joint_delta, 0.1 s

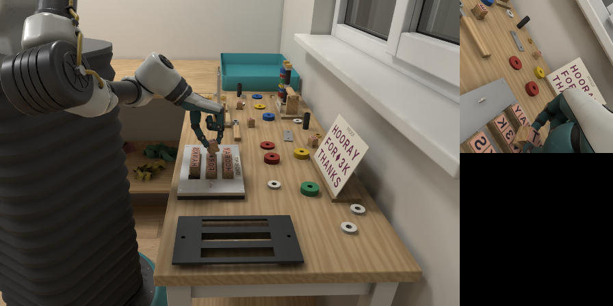R joints -52 28 130 -30 -68 70, 170 -401 83, -8 -25 -96, 76 -64 11, 8, tips 15 30 124, 16 61 125, 7 45 63, -10 43 56, -22 42 51. Torso joints 417. Base. Camera -529 -810 473, 79 40 -46, 47 -88 2

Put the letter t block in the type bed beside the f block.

R441450512445446603492t501513496i502488496m500500500r500499500l500500500 B500500500
